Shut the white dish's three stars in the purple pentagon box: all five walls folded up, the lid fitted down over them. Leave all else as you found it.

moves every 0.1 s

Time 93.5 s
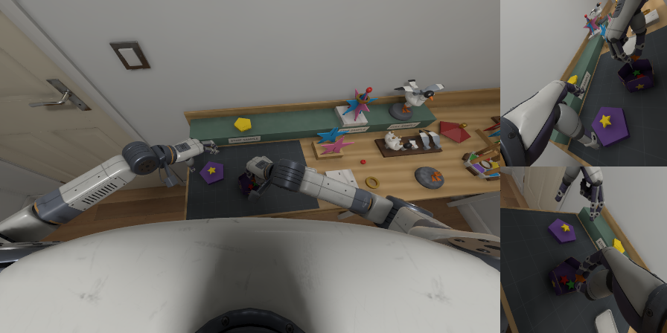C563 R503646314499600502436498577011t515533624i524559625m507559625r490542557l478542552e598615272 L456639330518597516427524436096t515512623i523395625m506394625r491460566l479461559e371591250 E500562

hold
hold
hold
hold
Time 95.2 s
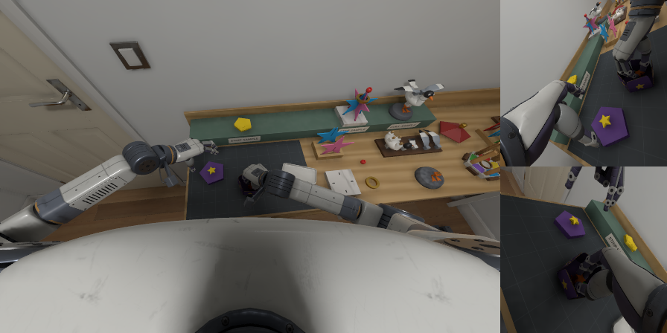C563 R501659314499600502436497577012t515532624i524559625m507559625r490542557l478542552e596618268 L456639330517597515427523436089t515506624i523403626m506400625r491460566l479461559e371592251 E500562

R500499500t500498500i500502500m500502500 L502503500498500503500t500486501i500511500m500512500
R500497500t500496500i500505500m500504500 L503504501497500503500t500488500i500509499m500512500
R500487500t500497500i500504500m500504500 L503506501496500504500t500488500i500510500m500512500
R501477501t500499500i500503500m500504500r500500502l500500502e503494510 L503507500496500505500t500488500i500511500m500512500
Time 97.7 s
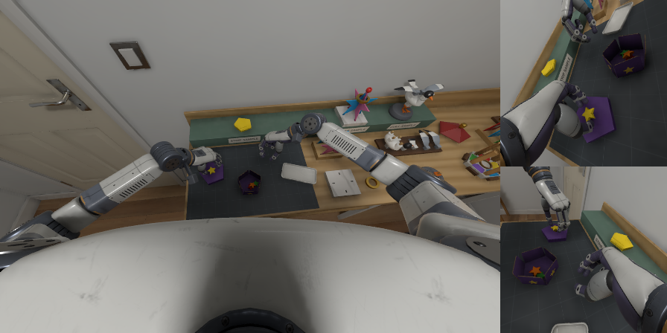C563 R518650341478591464416500554021t515529624i524564625m507565625r490541566l479539559e605600287 L459657330500600500425500434037t515479624i523427625m506427626r490460566l479461560e381603258 E500562

L500507499
L500504500
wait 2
L500500500
hold
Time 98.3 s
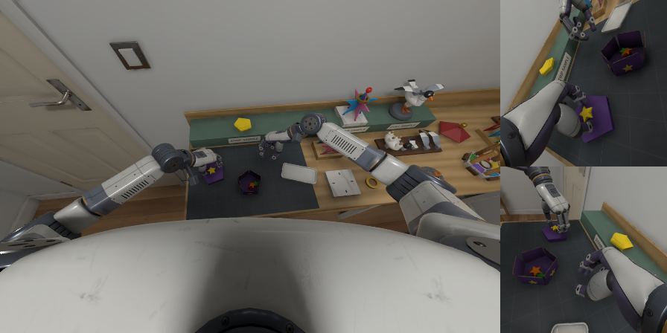C563 R518650341478591464416500554021t515529624i524564625m507565625r490541566l479539559e605600287 L459658330500600500425500434037t515479624i523427625m506427626r490460566l479461560e381604258 E500562

hold
Lt500495500i500505500m500505500
hold
Lt500495500i500505500m500506500
Lt500496500i500505500m500506500
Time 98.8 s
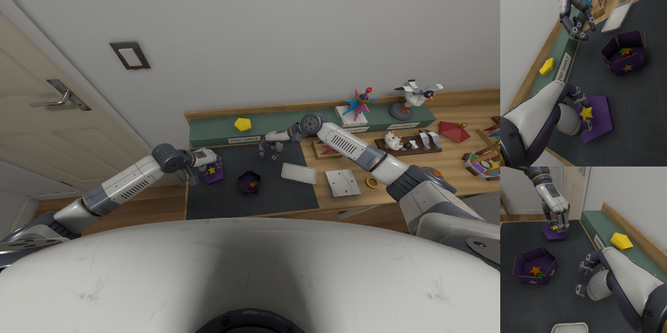C563 R518650341478591464416500554021t515529624i524564625m507565625r490541566l479539559e605600287 L459658330500600500425500434027t515474624i523432625m506432626r490460566l479461560e381604258 E500562

Lt500497500i500505500m500506500
Lt500497500i500505500m500506500
Lt500496500i500505500m500506500
Lt500501500i500506500m500506500
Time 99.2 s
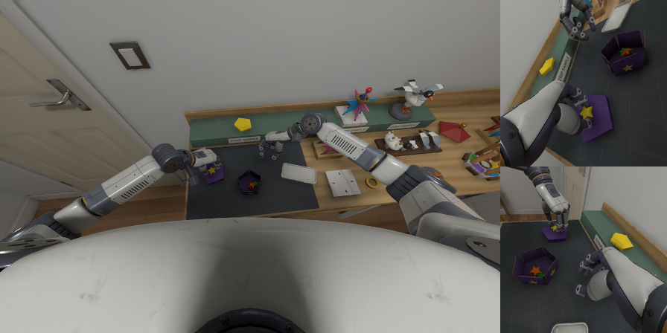C563 R518650341478591464416500554021t515529624i524564625m507565625r490541566l479539559e605600287 L459658330500600500425500434019t515472624i524437626m506439626r490460566l479461560e381604258 E500562

Li500506500m500506499
Li500507500m500507499
Li500507499m500507499
Li500508499m500506499
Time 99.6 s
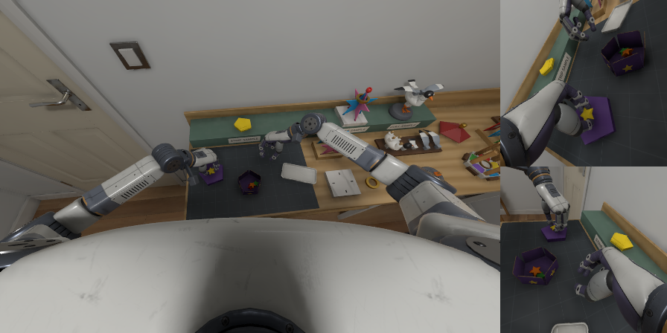C563 R518650341478591464416500554021t515529624i524564625m507565625r490541566l479539559e605600287 L459658330500600500425500434017t515476625i524444626m507445626r490460566l479461560e381604258 E500562

Lt500493499i499503498m500502498
Lt500488498i498504498m499503497r500500498l500500498
Lt501484496i498505497m499505496r500500497l501500497
Lr500500497
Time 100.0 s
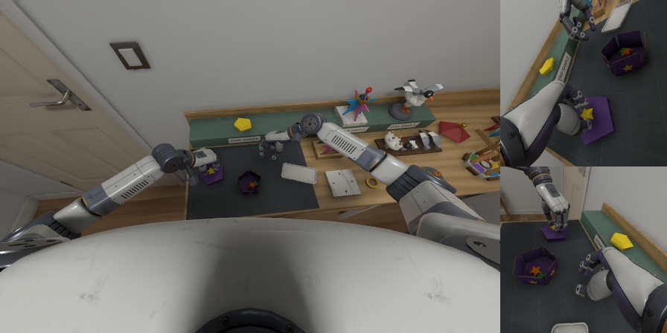C563 R518650341478591464416500554021t515529624i524564625m507565625r490541566l479539559e605600287 L459658330500600500425500434014t515474625i524445626m506445625r490460564l479461558e381604258 E500562

Lt501487497r500500497l501499497
Lt500491498i499505498m500505498r500500497
Lr500500497l500500498
Lr500500497l500500498
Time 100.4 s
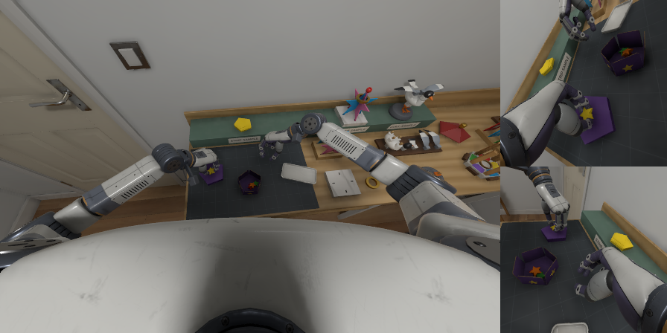C563 R518650341478591464416500554021t515529624i524564625m507565625r490541566l479539559e605600287 L459658330500600500425500434014t515474624i524444625m506444625r490460561l479460555e381604258 E500562

Ll500500498
hold
Lr500499498l500499498
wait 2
R499502498t500505500i500495500m500494500 L500497500r499499499l500499499
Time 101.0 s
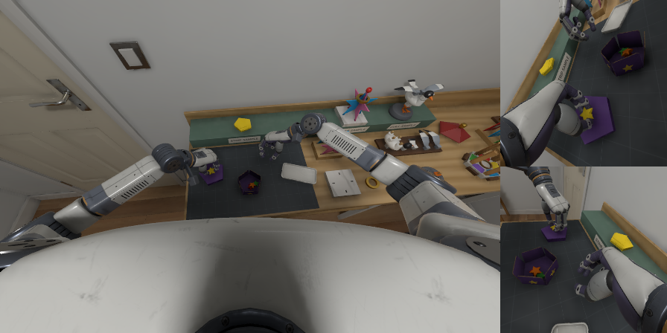C563 R518650341478591465416500554020t515529624i524564625m507565625r490541566l479539559e605600287 L459658330500600500425500434014t515474624i524444625m506444625r490459557l478459552e381604258 E500562

R498504497 L500494500
R497506495i500495500m500494500 L502485499
R496507494t500504500i500496500 L505477497
R495508492t500502499i500498499m499498499r500500499 L511465495500501500500
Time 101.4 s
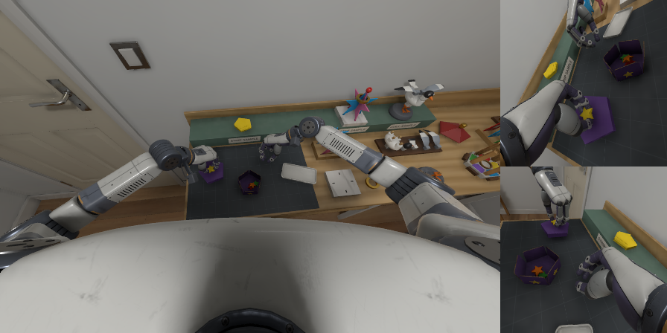C563 R517652339478591464416500554008t515535624i524558626m507558626r490541566l479539559e604601286 L460651329500600500425500434014t515474624i524445625m506444625r490458557l478458551e381603259 E500562

R495510491t500507498i499496499m499496498r500500497l500500499 L518459491501503500500
R494511491t500501500i500499500m500498500r500499500l500500501 L530466486504507499500
R494512490t500504499i499498499m500498499r500500499l501500500 L541480480506510498500
R494511491t501506498i499496499m500497499r500500497l501500497 L547492477507513497500
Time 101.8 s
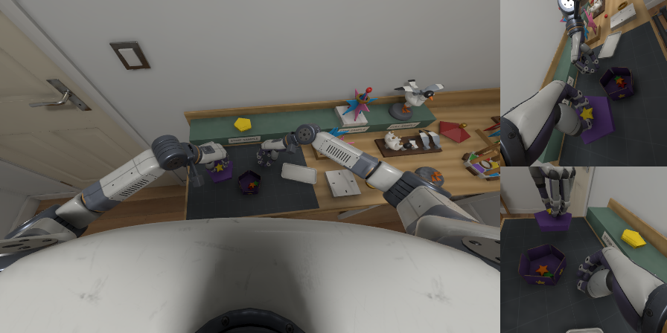C563 R514657335478591464416500554001t515539623i523555624m506555624r490540565l479539559e604603284 L474640323502600506418505443014t515474624i524445625m506444625r490458557l478458551e383604262 E500562

R496510492t500499500i500500501m500501500r500500501l501500500 L549497476507514496500
R496508493t500501500i500499500m500499500r500500501l500501500 L547499476507514496500
R497507494t499495502i501503501m500503501r500500502l500500502 L544499477507513497500
R497505496m500502501r500500501 L536499482506510497500
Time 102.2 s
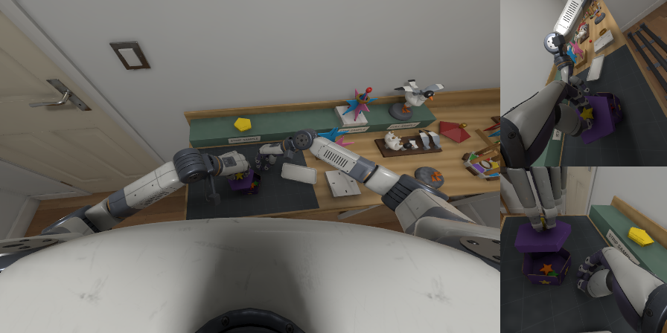C563 R513660333478591464416500554002t515539623i523555625m506555624r490540565l479539559e603604283 L493639314508598516409514460014t515474624i524445625m506444625r490458557l478458551e392612264 E500562

R498504497 L526500487504507498500
L513500494502504499500
L504500498
hold
hold
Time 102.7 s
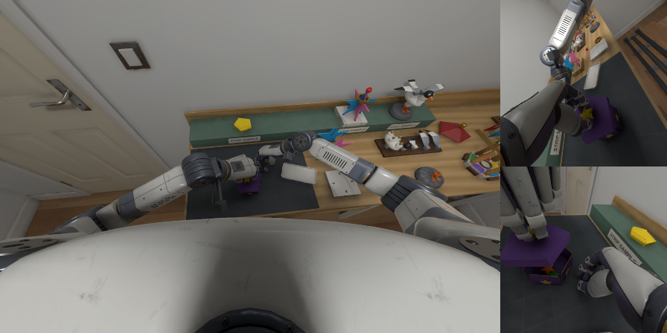C563 R512661332478591465416500554005t515537624i524557626m506557625r490540566l479539559e603605282 L498639312511598518408516465014t515474624i524445625m506444625r490458557l478458551e396615265 E500562

R499503495500501500500 L501503500501500499500
R497506491 L502506500503499499500
R495506490 L502510499503499499500
R495503492 L501511499502500499500
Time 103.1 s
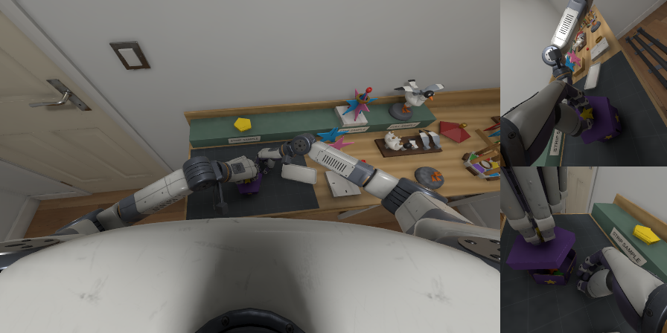C563 R511662329477591465416500554005t515537624i524557626m506557625r490540566l479539559e603606281 L498641312511597521408518465014t515474624i524445625m506444625r490458557l478458551e396616263 E500562

R496501494 L500511500
R498501497 L500510501501500500500
L502507503
L504503506
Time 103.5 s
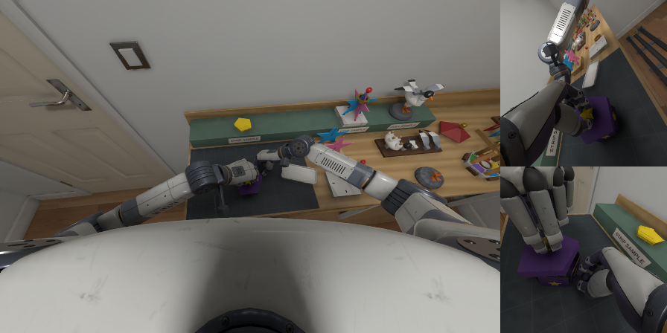C563 R510663328477591465416500554005t515537624i524557626m506557625r490540566l479539559e603606280 L498645312512597522408519465014t515474624i524445625m506444625r490458557l478458551e397616261 E500562

L505500508
L505500508
R500500500 L505500507498500501500
L504501506496500502500
